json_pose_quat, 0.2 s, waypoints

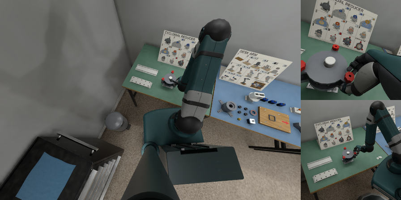R 460 -95 125, 23 26 -94, 74 -67 0, 35, tips 15 22 125, 21 72 125, 4 71 125. Base. Camera -4 169 926, 36 -2 -93, -7 -100 0
{"arm": {"position": [0.460, -0.095, 0.125], "rotation": [0.071, -0.900, -0.398, -0.161], "gripper": 0.035, "thumb": [0.015, 0.022, 0.125], "index": [0.021, 0.072, 0.125], "middle": [0.004, 0.071, 0.125]}, "base": [0.000, 0.000, 0.000]}

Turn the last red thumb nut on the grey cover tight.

{"arm": {"position": [0.459, -0.097, 0.125], "rotation": [0.065, -0.895, -0.419, -0.140], "index": [0.022, 0.072, 0.125], "middle": [0.004, 0.072, 0.125]}, "base": [0.000, 0.000, -0.001]}
